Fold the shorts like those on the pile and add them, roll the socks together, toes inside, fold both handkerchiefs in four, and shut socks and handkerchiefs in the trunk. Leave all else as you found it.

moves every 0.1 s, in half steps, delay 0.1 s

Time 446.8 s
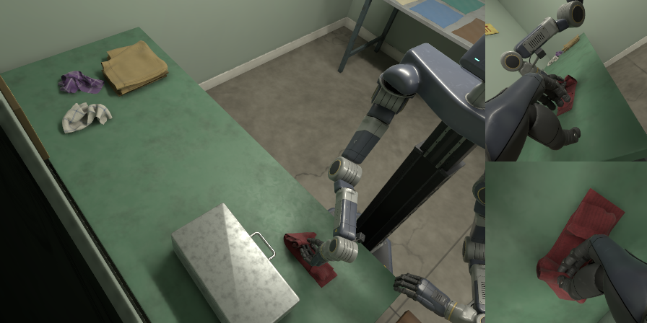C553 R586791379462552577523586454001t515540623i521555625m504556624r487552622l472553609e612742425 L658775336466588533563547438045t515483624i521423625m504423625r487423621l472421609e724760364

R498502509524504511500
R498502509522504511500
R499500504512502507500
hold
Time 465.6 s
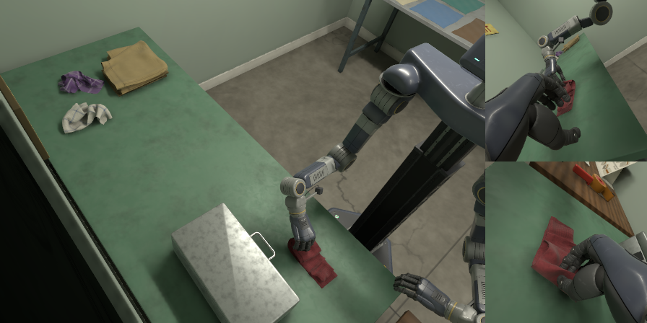C553 R581795381502600495543494410005t516540622i521560624m504560624r487557622l472559610e620762458 L658775336466588533563547438045t515483624i521423625m504423625r487423621l472421609e724760364

R510488487528494513500t501508497r500499500
R511488486528494513500
R511490486526494515500l500499500
R511492486526494515500
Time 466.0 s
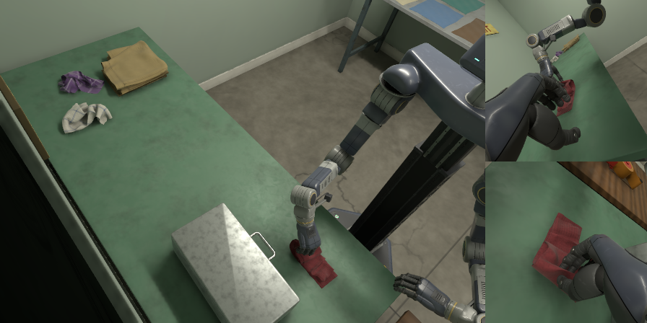C553 R583792379492598516546518413005t516540622i521559624m504560625r487556622l472559610e616758452 L658775336466588533563547438045t515483624i521423625m504423625r487423621l472421609e724760364

R512494484526494515500
R512496484528494516500
R512496484527494518500
R512498484525494516500
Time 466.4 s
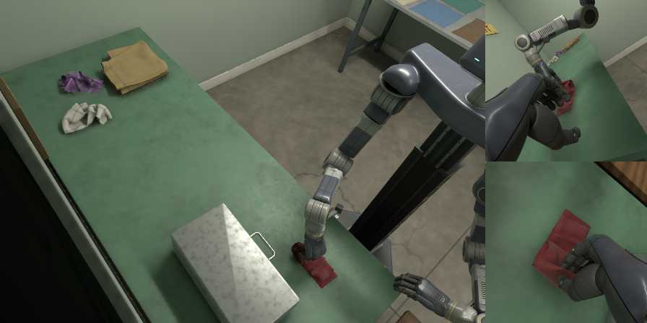C553 R585791376479591535546541421005t516540622i521559624m504560625r487556622l472558610e612754444 L658775336466588533563547438045t515483624i521423625m504423625r487423621l472421609e724760364

R512498484525494516500
R512500484526492515500
R513500482524492515500
R514502481516492512500
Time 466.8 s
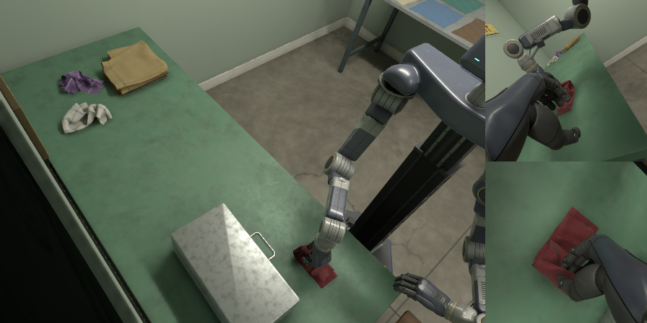C553 R587791372467579551544561434005t516540622i521559624m504560625r487556622l472558610e610748435 L658775336466588533563547438045t515483624i521423625m504423625r487423621l472421609e724760364

R516506482508492506500
R517510480505492504500
R516514479505492504500
R514514478505494504500
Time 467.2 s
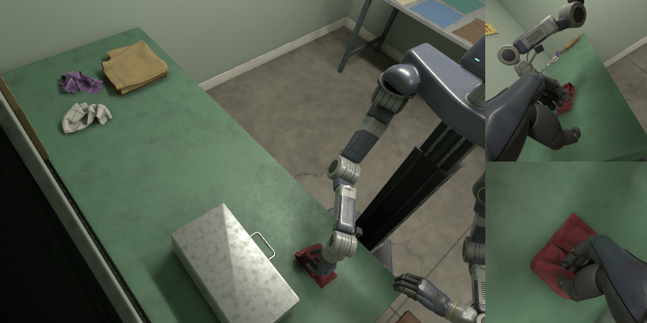C553 R590792367459573555544568441005t516540622i521559624m504560625r487556622l472558610e611744428 L658775336466588533563547438045t515483624i521423625m504423625r487423621l472421609e724760364

R514514478505496504500
R514514481504496505500
R514516485502496504500
R509510492
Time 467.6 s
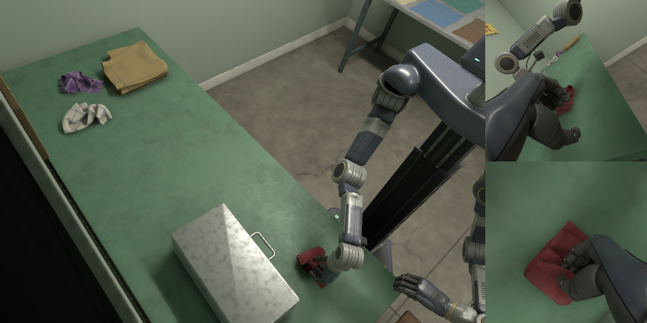C553 R592796362455570556544572446005t516540622i521559624m504560625r487556622l472558610e614739422 L658775336466588533563547438045t515483624i521423625m504423625r487423621l472421609e724760364

hold
R500498503500500500500
hold
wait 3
R503498500492500494500
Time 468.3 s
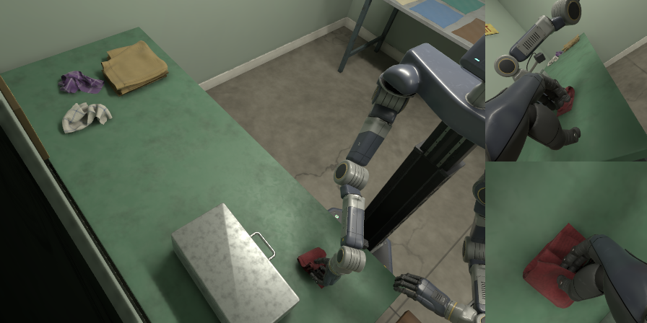C553 R593796362455569556544572446005t516540622i521559624m504560625r487556622l472558610e615738420 L658775336466588533563547438045t515483624i521423625m504423625r487423621l472421609e724760364

R504498498486500489500t500504499i500496500r500501500l500502500
R504498498482500487500t499497501i500500501m500502500r500505500l500505500
R504496498482498487500t499490502i500504501m500504501r500508500l501506500
R504496498482498487500t499490502i500505500m500505501l501507500
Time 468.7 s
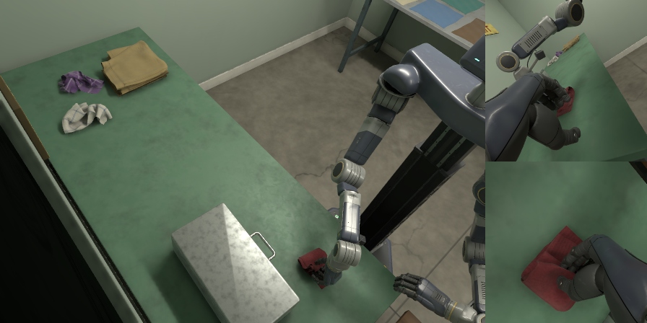C553 R594797360460578548549562440008t516537623i521560625m504561625r487559622l472561610e614741423 L658775336466588533563547438045t515483624i521423625m504423625r487423621l472421609e724760364

R504498498484500485500t499491501i500505500r500504500
R504500498484500485500r500503500l500504500
R504498498484500485500t500497500i500503500m500502500r500503500l500503500
R506498499482500487500t500499500
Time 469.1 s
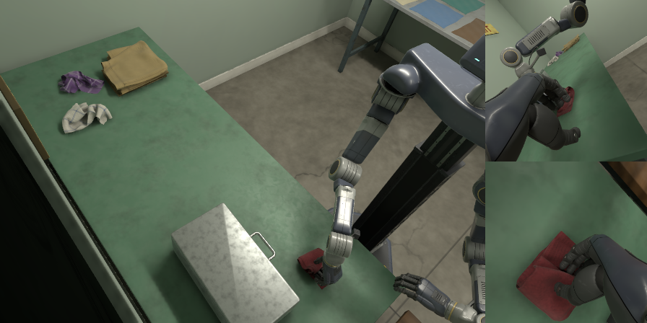C553 R595797359469587537556549433023t515527625i521565625m504565626r487565622l473567610e613745428 L658775336466588533563547438045t515483624i521423625m504423625r487423621l472421609e724760364

R504500498482500487500t500499500i500502500m500503500r500502500l500503500
R504500498484500485500
R503500500484500485500t500498500i500502500m500502500r500502500l500503500
R504500498482500487500
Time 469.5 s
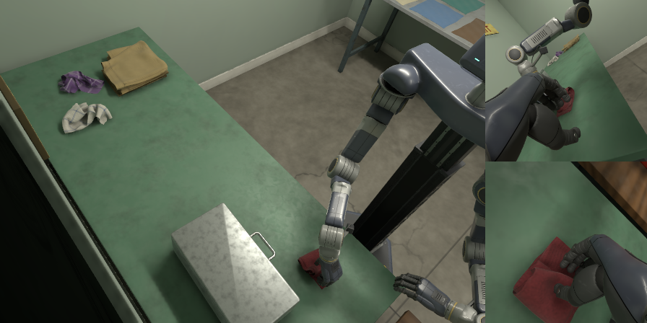C553 R596797357479594526560533427027t515525625i521567625m504568626r487568622l473570610e613748432 L658775336466588533563547438045t515483624i521423625m504423625r487423621l472421609e724760364

R504502498482500487500t501497500i500503500m500502500r500503500l500502500
R503502500484500485500i500502500
R503502500485500486500t501499499
R504502501490500493500
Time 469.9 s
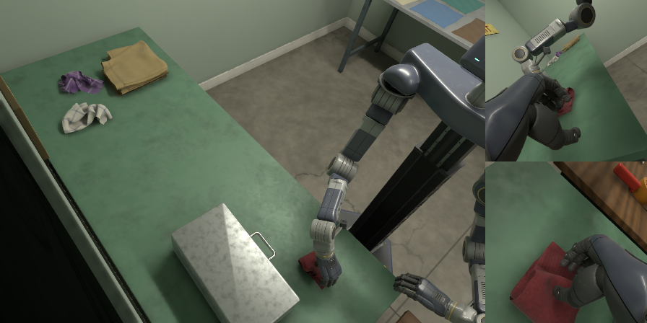C553 R597797356489598513563517424034t515522625i521570625m504570626r487571622l473573610e614751436 L658775336466588533563547438045t515483624i521423625m504423625r487423621l472421609e724760364

R502500501
Rt500502500
Rt500503500
hold
Rt500502500i500501500m500501500l500501500
R500486503495502496500
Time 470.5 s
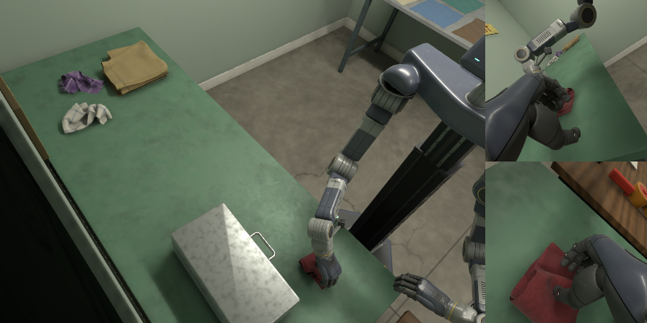C553 R598798356491599511563514424033t515522624i521570625m504570626r487571622l473573610e614752437 L658775336466588533563547438045t515483624i521423625m504423625r487423621l472421609e724760364

R499470504492504491500t500501500i500502500m500502500r500502499l500502500
R497464508488504489500i500501500
R496466509486504489500t500499500i500501500m500502500
R494474511482504487500t500497500i500502500m500502500r500502500l500502500
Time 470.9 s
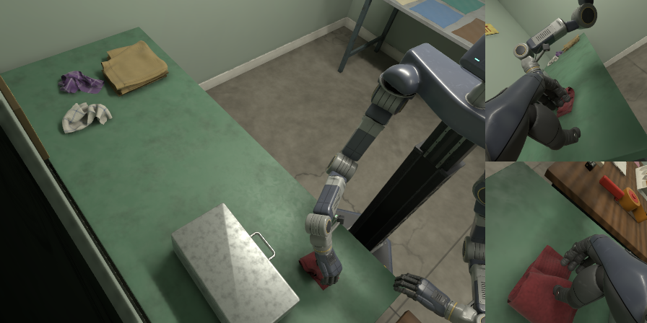C553 R597793356496600505562507422034t515523624i521572625m504572626r487572621l473574610e614752439 L658775336466588533563547438045t515483624i521423625m504423625r487423621l472421609e724760364

R492484514479504484500t500498500i500501500m500501500r500501500
R489490522478504483500t500496500i500503500m500503500r500503500l500503500
R481492528476502482500t500498500i500501500m500501500r500501500l500501500
R478494536474502481500t500496500i500504500m500504500r500504500l500503499
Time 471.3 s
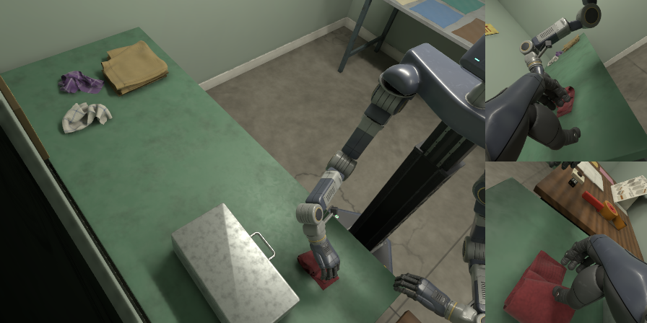C553 R596789358507599490559488420039t515520624i521574625m504574626r487574621l472577610e616756444 L658775336466588533563547438045t515483624i521423625m504423625r487423621l472421609e724760364

R473496542474502481500t500498500i500501500m500501500r500501500l500501499
R468498549476502482500t500496500i500504500m500504500r500504500l500504500
R468498553476502482500
R478500539482502487500
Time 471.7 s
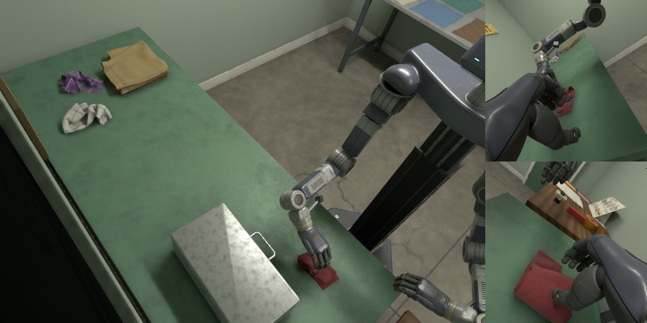C553 R591787366520594471555465424045t515517624i521577626m504577626r487577621l472579609e617759450 L658775336466588533563547438045t515483624i521423625m504423625r487423621l472421609e724760364

R491500516
hold
hold
R503520520500504497500i500499500m500499499r501499500l500499500
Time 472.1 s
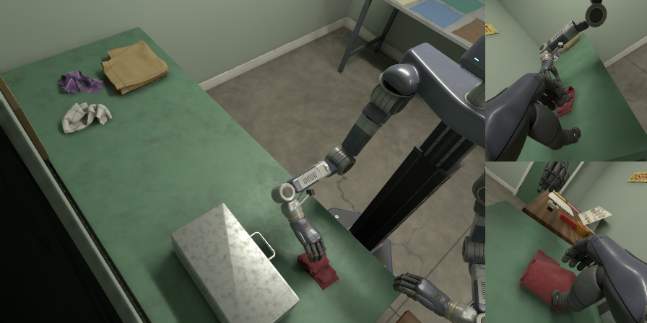C553 R588787370525590464552456427049t515515624i521579625m504579626r487580621l472582609e618759452 L658775336466588533563547438045t515483624i521423625m504423625r487423621l472421609e724760364

R503538532495506496500
R504540525495504496500
R501534508498502499500t500501500
R502528497
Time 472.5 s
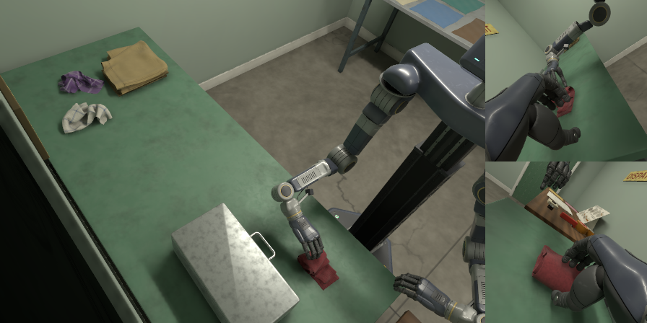C553 R588794374526588461549453426049t515515624i521578626m504578625r488579621l472581609e621761455 L658775336466588533563547438045t515483624i521423625m504423625r487423621l472421609e724760364

R508522493
hold
hold
R502502501
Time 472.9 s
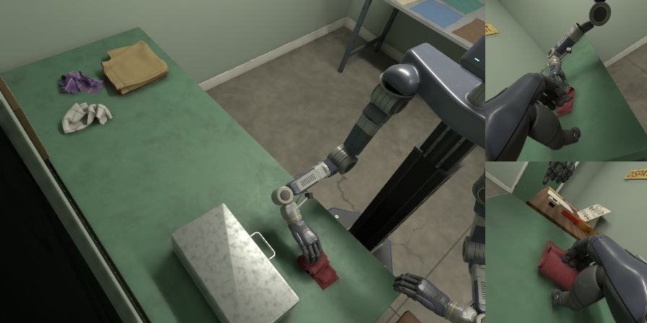C553 R589798373526588461548453426047t515516624i521578626m504578625r488579621l472581609e621761455 L658775336466588533563547438045t515483624i521423625m504423625r487423621l472421609e724760364

R502502501t500499501
Rt500498501
Rt500500501i500498500m500498501r500498500l500498500
R503504500t500504499i500497499m500499500r500494500l500494500
R502506497t501509499i500495500m500498500
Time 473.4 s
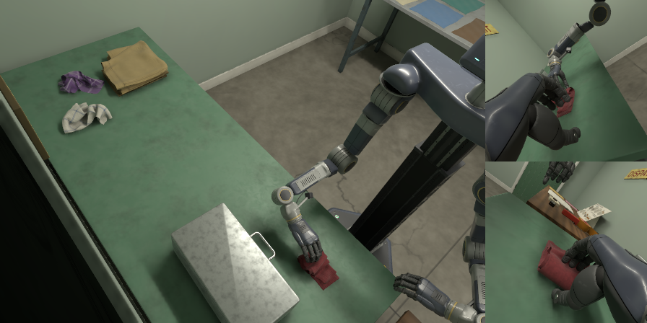C553 R589798373526589461549454426045t515517625i521577625m504577625r488578621l472579609e621761455 L658775336466588533563547438045t515483624i521423625m504423625r487423621l472421609e724760364

R504506495497500500500t501513497i500493499m500497499r500495500l500495500
R504504498t500509499m500497500r500497500
R503502500t500508498i500494499m500495499r500496500l500496500
R503500500t500507499i500494500
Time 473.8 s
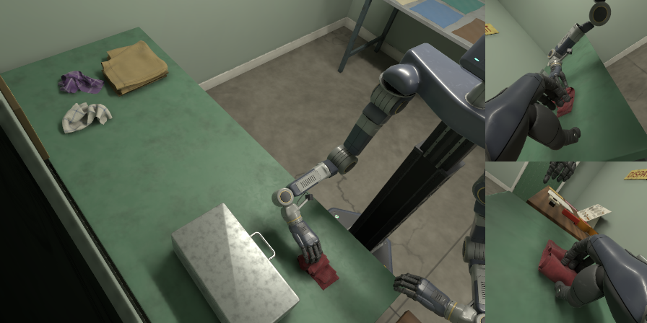C553 R589799372526588461549453426028t516529623i521571625m504574625r488572621l472573609e621761455 L658775336466588533563547438045t515483624i521423625m504423625r487423621l472421609e724760364

R503500500t501507499i499494500m500496500r500496500l500496500
R503502500m500497500
R504502498t500505499i500495499m500496500r500496500l500496500
Ri500494499m500496500r500496500l500496500
